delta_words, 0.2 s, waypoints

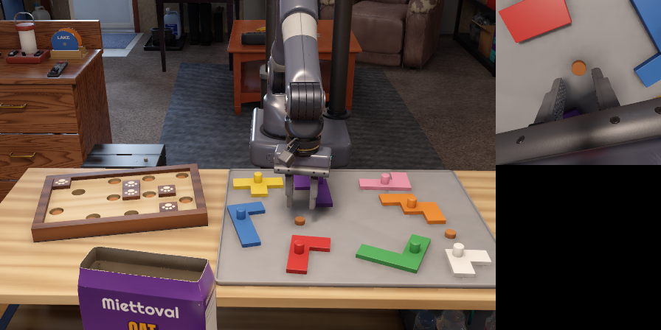R 107 630 1100, 0 100 0, -98 0 19, 36. Base. Camera 1548, 0 44 90, 100 1 0

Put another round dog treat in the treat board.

R left 1 down 5 tipaway 0 B500500500
